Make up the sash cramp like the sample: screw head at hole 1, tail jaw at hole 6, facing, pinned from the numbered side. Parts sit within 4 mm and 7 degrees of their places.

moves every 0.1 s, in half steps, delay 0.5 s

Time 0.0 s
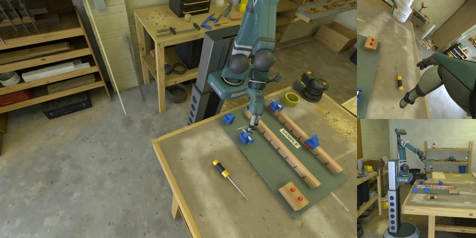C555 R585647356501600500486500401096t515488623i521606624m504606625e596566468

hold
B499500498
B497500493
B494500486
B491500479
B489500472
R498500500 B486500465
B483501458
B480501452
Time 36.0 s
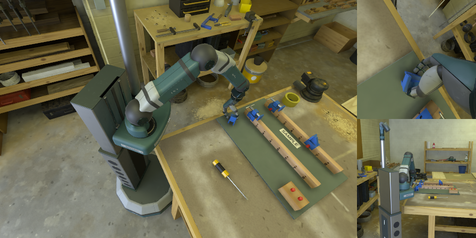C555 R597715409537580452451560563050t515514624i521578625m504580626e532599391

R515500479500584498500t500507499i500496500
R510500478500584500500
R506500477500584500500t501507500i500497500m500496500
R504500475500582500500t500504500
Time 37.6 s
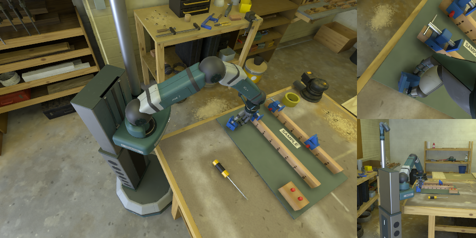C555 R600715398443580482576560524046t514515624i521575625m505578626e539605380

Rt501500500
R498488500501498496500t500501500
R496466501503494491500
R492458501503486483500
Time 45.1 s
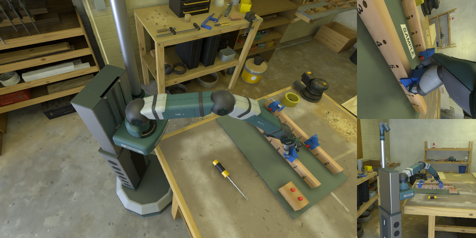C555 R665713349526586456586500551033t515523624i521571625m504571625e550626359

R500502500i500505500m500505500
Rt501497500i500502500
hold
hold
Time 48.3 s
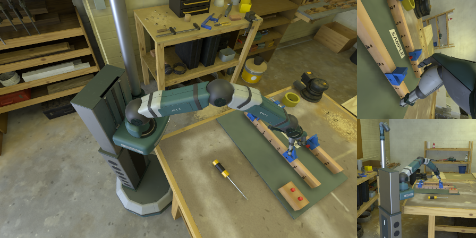C555 R662694347526586455586500551072t515488623i515606623m506544577e545612358

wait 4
R497492482508510499500t500516502i500484502
R495484460517524495500t500517502i500483502
R494484440529538493500t500514501i500486501
R492490430539548489500t500510500i500489500
R492494428542552487500t500511500i500489500
R490498431544552484500t500512500i500489500
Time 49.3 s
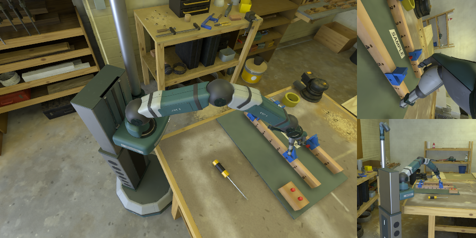C555 R662694347526586456586500551071t515489623i515605624m506544574e545611358

R490502431546552484500t500510500i500489500
R491506435548552482500t500509500i500495500
R489510437548550482500t500507500i500494500
R487510437547550480500t500504499i500492499
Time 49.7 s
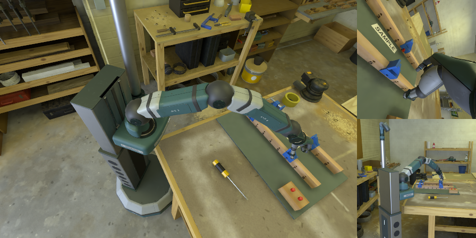C555 R661692335521593470597485522042t515508625i515584626m506544574e543609352

R488512439549550477500t500503500i499497500
R488516439549548477500t500501500
R487520437549546476500i500502500
R487524437548546474500
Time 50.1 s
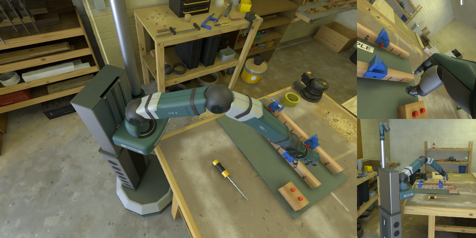C555 R659692322526596494594473477024t515520625i515573626m506544574e541609345

R487528435548546474500
R485532434548544474500
R488534439543538477500
R489534447533530480500
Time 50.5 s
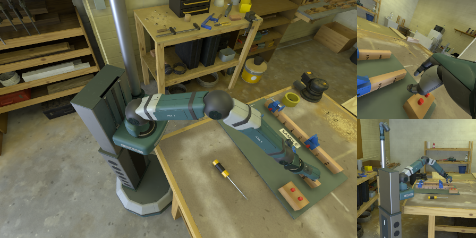C555 R657695311543589515574475437018t515524625i515570626m506544574e540610340

R492526463522520486500
R494518477511512492500
R498510488
R499504494502502498500
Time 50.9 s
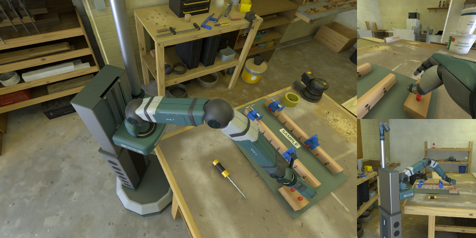C555 R655700298566571526546490412018t515524625i515570625m506544574e541615334

hold
hold
hold
R500512498
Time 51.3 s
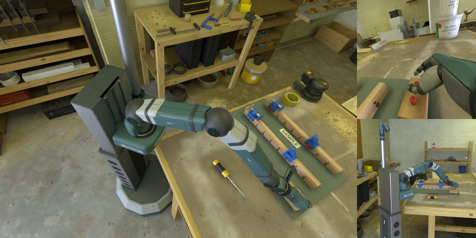C555 R654705291575561527533500406018t515524625i515570625m506544574e541620331

R497526496
R498530498
R498524498
R500512500
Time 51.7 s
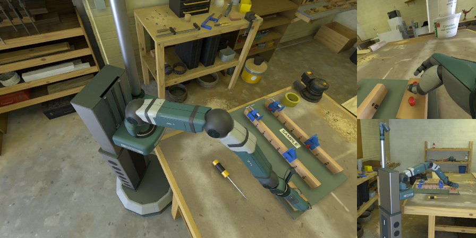C555 R654705291576560526533500406018t515524625i515570625m506544574e541620331

hold
R500502500
Rt500506500i500495500
hold
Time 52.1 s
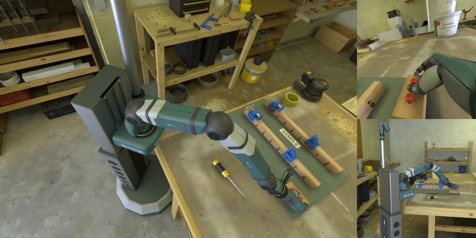C555 R654711290576560526533500405018t515524625i515570625m506544574e542623330

Rt500506500i500495500
Rt499506500i500495500
Rt499506499i500495500
Rt499506499i500495500
Rt499506499i500494500
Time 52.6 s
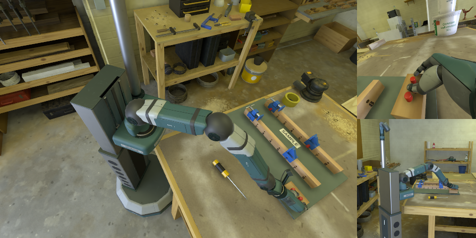C555 R653711291576560526533500405013t516527625i515567625m506544574e543624330

Rt499500500i500494500
Rt500503499i501496499
Rt500508498i501492497m500500498
R500500500t501512496i502491496m500500497
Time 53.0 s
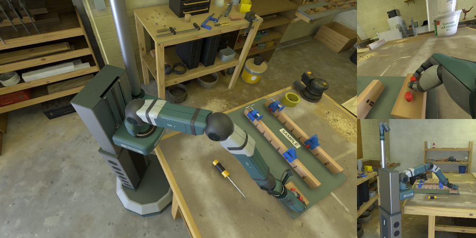C555 R654711291576560526533500405005t516532625i516561626m506544574e543624330

Rt500510497i501493497m500500497
Rt500506498i501496498m500500497
Rt500505499m500500497
Rm500500497
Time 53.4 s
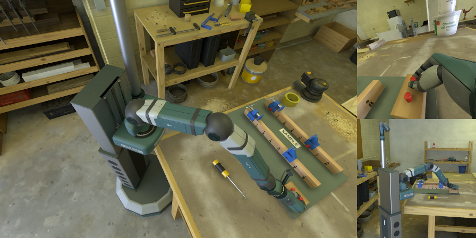C555 R653711290576560526533500405004t516532625i516559626m506544574e543624330

Rm500500497
hold
R500496500
R500478500
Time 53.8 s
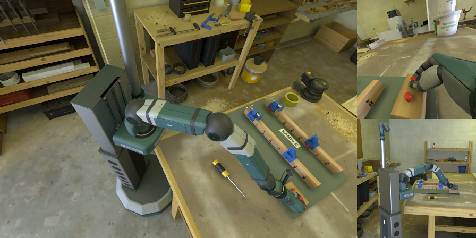C555 R653711290575560526533500405004t516533624i516559625m506544570e543624330

R500458500
R500444500
R498440502498498502500t500506498m500500499
R492436515489492508500t500507498i500494499
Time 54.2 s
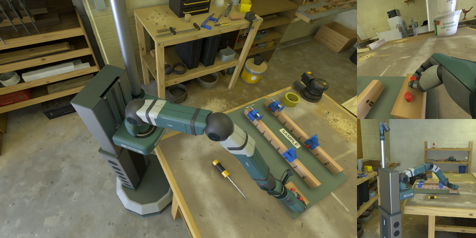C555 R653711290575560526533500405004t516533625i516559625m506544567e543624330

R484436537480482514500t500505498i500495499
R475450567467470522500
R467470591456458530500i501494498
R464486595450452531500t501507499i501493498m500500499
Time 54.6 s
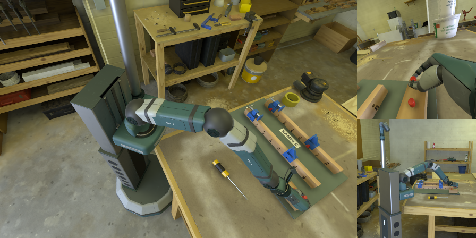C555 R654702290576560526533500406004t516533625i516559625m506544567e541619331

R467496593450450529500t501508498i501492498m500501498
R470502588452450528500t501510497i501491497
R472506584452450528500t501510497i502490497m500501498
R471508580452448526500t501511497i502489496
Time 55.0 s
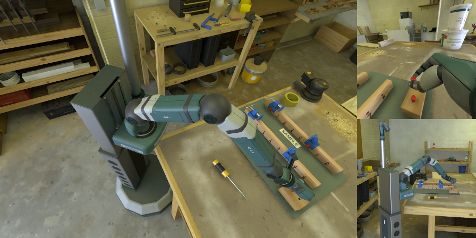C555 R649691300563573525548488413004t516533624i516560626m506544566e536606335

R473508578453446524500
R474508575453446522500t501510497i501490497
R474512573455444520500t501509497i501492497
R474512571454444518500t501510497i501490497
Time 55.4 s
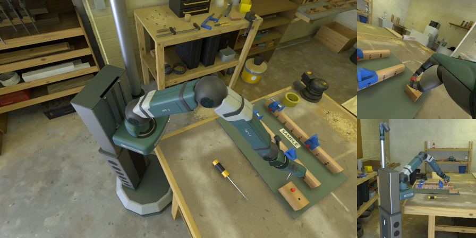C555 R640692320535593511582475448004t516534624i516559625m506545564e531595345

R474514571456444518500t501509497i501491497
R473514569456442518500t501507498i501492498
R473516567456442516500t501506498i501494498
R471518568458442513500t501504499i501495499m500499501
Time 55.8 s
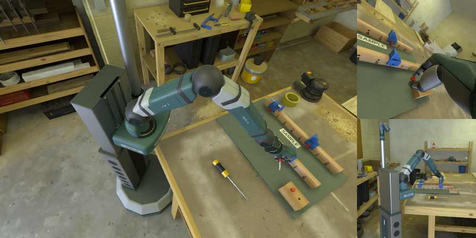C555 R634694334519597488598480492004t516534624i516559625m506545563e529591352

R471516568460440513500m500499502
R469516568459440511500
R469518566459438511500t500506499
R466520565459438509500t500505499m500500501
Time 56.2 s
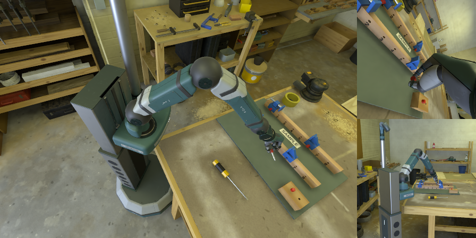C555 R628697348518592464593497538004t516534624i516560626m506545563e528589358

R466522565461438509500
R465524567463436506500
R465524567463436506500
R463526569464436504500
